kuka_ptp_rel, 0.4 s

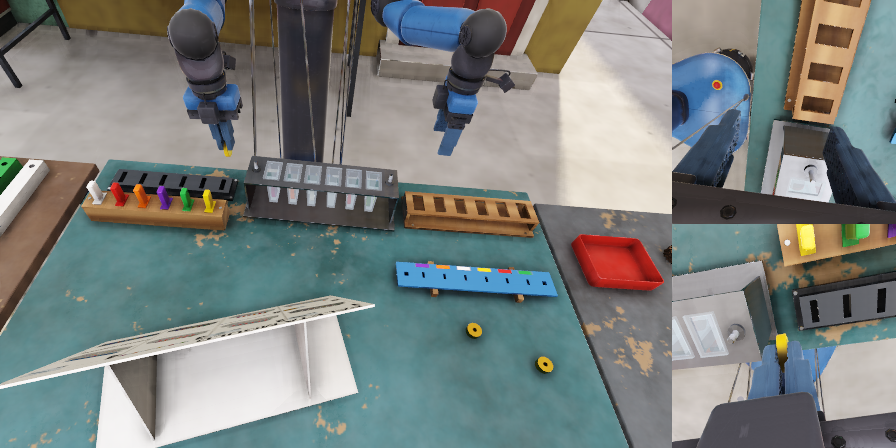R joints -12 -2 107 5 -104 14, 414 -126 167, 0 9 -100, -1 -100 -9, 8. L joints 23 -5 115 0 -110 -115, 372 343 195, 0 1 -100, 100 -3 0, 72. Torso joints 845. Base. Camera 1032 87 692, -62 4 -78, -3 100 8

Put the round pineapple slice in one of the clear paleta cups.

R: PTP_REL {A1 -13.22, A2 5.07, A3 -5.79, A4 -0.07, A5 2.28, A6 13.34}
R: GRIP(7.8)
